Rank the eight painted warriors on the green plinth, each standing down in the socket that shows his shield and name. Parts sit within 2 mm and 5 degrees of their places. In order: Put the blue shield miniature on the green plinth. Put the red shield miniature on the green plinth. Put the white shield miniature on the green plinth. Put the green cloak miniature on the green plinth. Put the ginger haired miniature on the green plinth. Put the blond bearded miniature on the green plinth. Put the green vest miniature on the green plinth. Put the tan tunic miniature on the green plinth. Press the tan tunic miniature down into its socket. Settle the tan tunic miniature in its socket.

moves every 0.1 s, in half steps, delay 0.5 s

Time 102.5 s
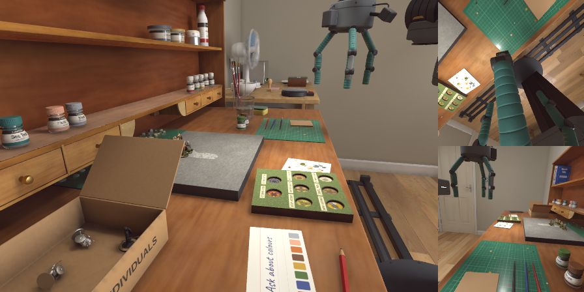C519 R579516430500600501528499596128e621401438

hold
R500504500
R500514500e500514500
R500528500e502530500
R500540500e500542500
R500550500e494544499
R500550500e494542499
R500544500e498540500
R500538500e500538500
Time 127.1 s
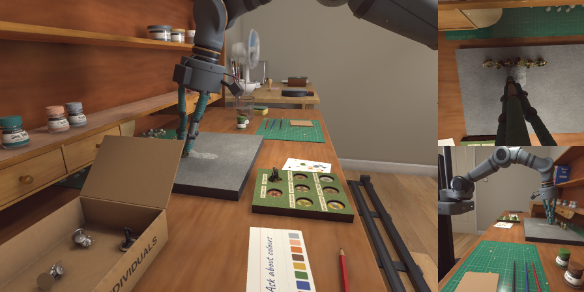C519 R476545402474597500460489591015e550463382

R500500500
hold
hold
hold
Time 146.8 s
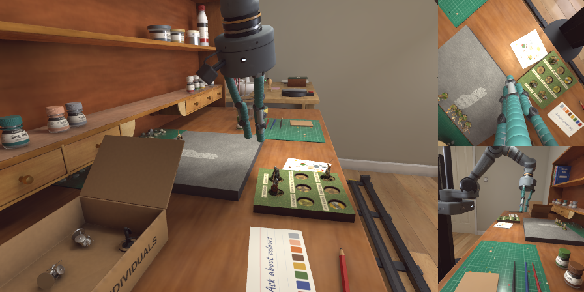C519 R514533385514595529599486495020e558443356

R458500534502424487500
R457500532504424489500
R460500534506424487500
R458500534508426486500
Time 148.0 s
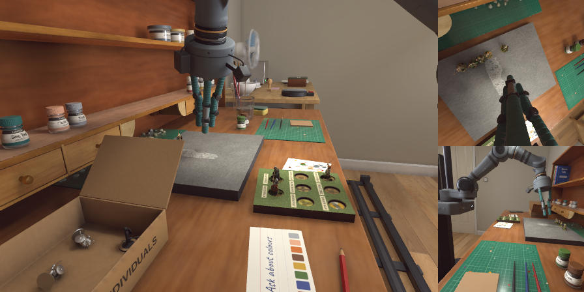C519 R487534407489592536491463592020e551451366

R484498513
hold
hold
R498500500
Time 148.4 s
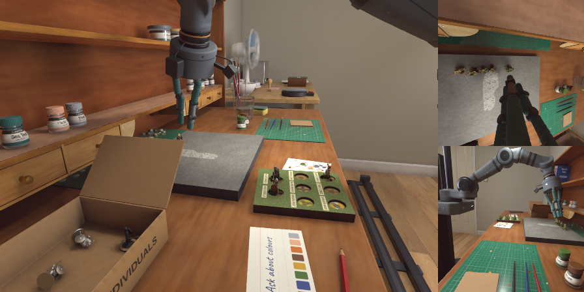C519 R474534417483591537454459579020e544460371

R498500500
hold
hold
R497512505
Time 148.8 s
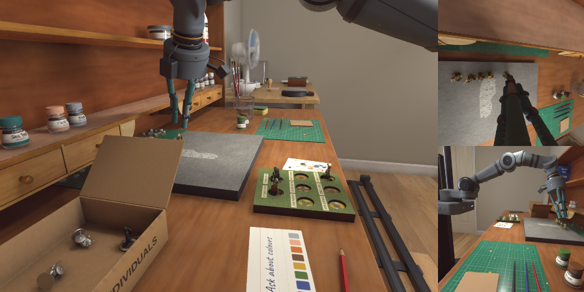C519 R471534420482591538453458578020e540466372

R494524509
R490534514
R491538516
R492534514
R496526511
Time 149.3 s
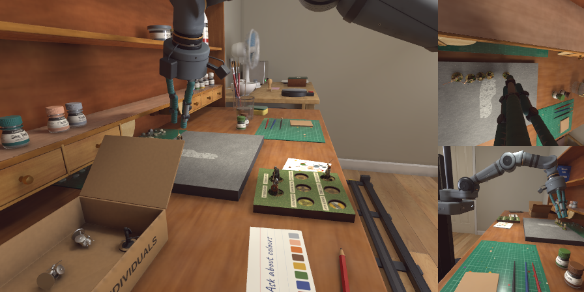C519 R471534420482591538453458578020e540466372

R497516507
R497508505500500500500
R498504502
hold
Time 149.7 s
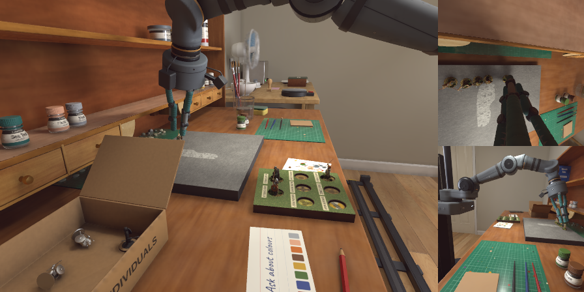C519 R470541422482591538453458578020e538471374

hold
R500500500500500500487
hold
hold
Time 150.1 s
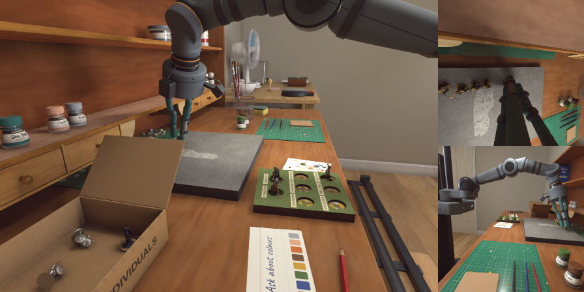C519 R469545424482591538453458578020e537474375

hold
hold
hold
R498500500500500500496
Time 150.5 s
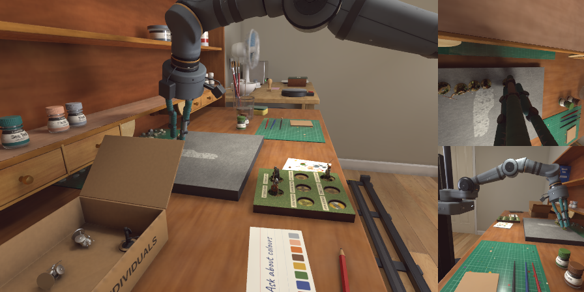C519 R469545424482591538453458578019e537475375

R500496500500500500504
R500494500
R502486500
R504484499
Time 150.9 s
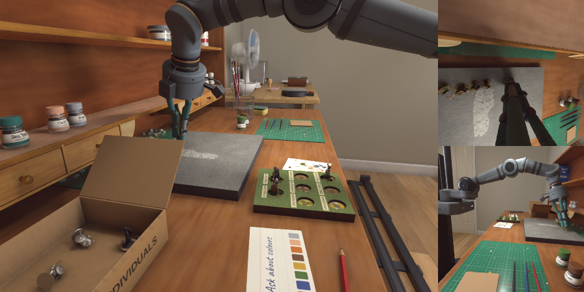C519 R469545424482591538453458578010e537475375

R504490497
hold
hold
hold
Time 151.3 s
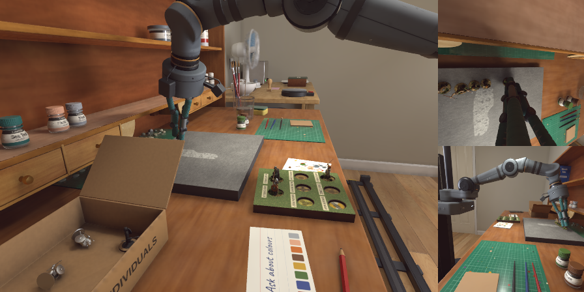C519 R469544424482591538453458578010e537475375

R502484500
R508468497
R523458483498502500500
R541456470496508501500
R556470459489528506500
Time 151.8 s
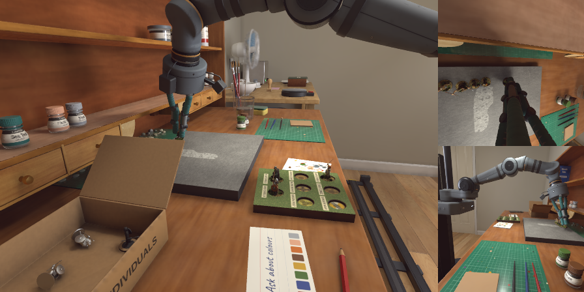C519 R469542424482591538453458578010e538473375

R564490450482550512500e551440489
R560500452478562514500
R555502455474570515500
R551502456474572513500
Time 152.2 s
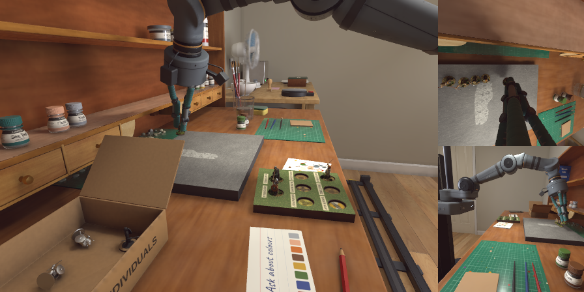C519 R472536422482591538454458578010e540468374

R549502456476574513500
R547502459477574510500
R547500459479572508500
R547500459481574506500
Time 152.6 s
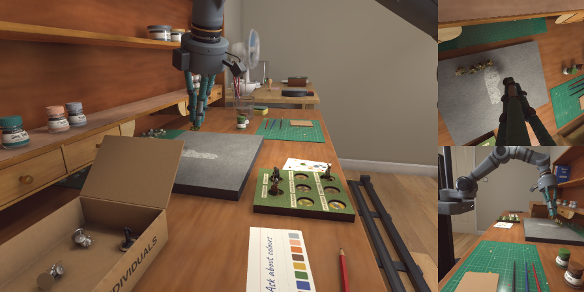C519 R484532413485593533485465592010e551454371

R549500458483576505500
R549500458482576503500
R549500456482574501500
R549502458484574499500
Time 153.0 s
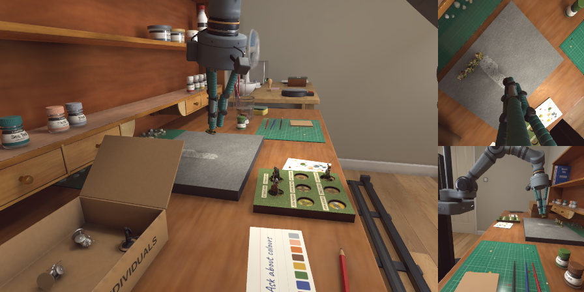C519 R495533403490597523541483590010e557447369

R549502458485576497500
R549500458487576496500
R547500459487574494500
R549498458488576492500
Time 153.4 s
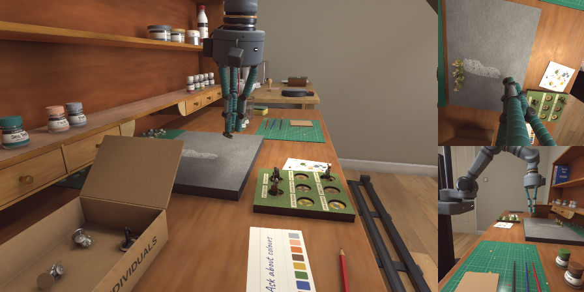C519 R507533393496599512588498548010e565441366

R549500456490576490500
R554502451490570490500
R558506451492558489500
R553526458497536492500e526492489
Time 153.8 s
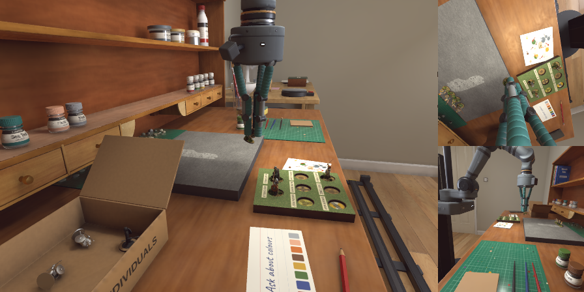C519 R517533385500600504600500499010e569438364

R539546466497514496500e509498494
R519546484498504498500e492502499
R506536497e485506505
R500522500
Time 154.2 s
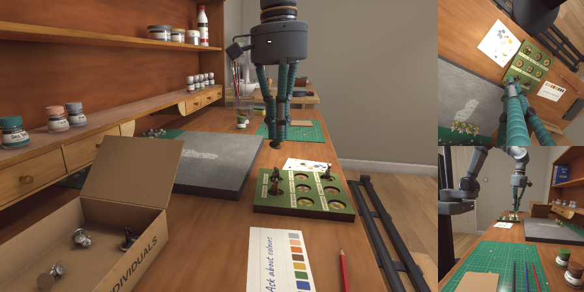C519 R528533375505600494584493445010e575435360

R500508500
hold
hold
hold
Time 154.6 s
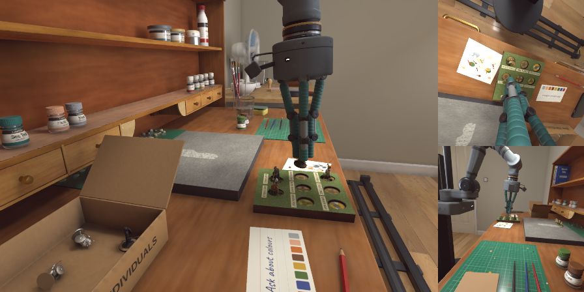C519 R537541368507599491573489432010e577434358

hold
hold
R500504502502502500500
R500508502
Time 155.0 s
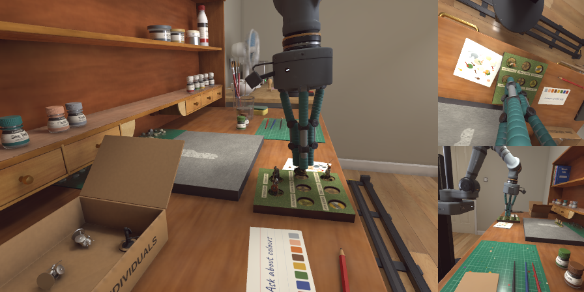C519 R537544367507599491573489432010e576435359

R502508502500502500500
R502506500
R502504500500500498500
R502502498497500496500
R500502500488500492500
R497502505481502485500
